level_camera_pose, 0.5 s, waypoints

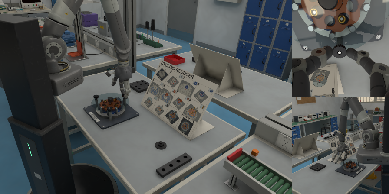R -115 624 1169, 0 100 0, -41 0 91, 26, tips 0 -27 175, 30 123 159, 0 22 177, -30 122 159. Base. Camera 722, 1 48 87, 100 -2 0
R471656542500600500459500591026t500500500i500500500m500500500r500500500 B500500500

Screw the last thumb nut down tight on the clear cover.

R472656542500600500457500590008t500510497i500484511m500488496r500484511 B500500501
